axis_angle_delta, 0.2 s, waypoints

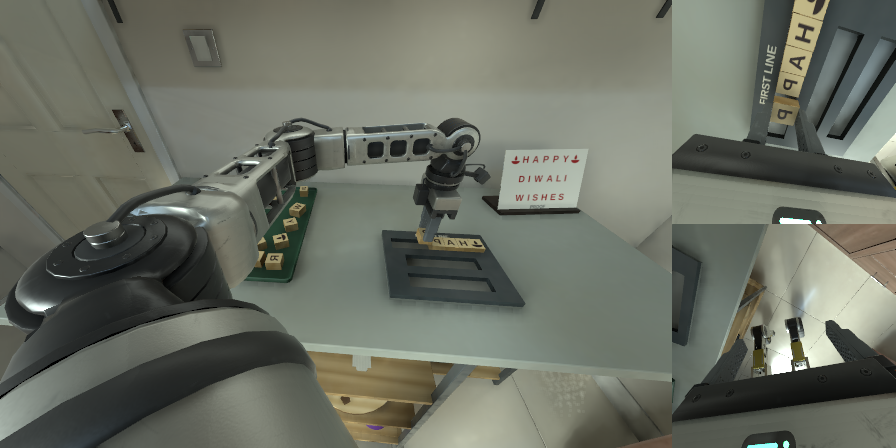R 387 -116 184, 0 0 -100, 0 -100 0, 110. L 511 259 63, 0 0 -100, -67 -74 0, 33. Base. Head 52 37. Camera 94 68 392, 49 63 -61, 79 -62 0

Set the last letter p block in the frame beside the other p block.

right position: 0.0 0.0 -0.1
left position: 0.0 0.0 -0.2; rotation: 0.03 0.08 -1.00 0.5; gripper: 2.0
base: 0.0 0.0 0.0
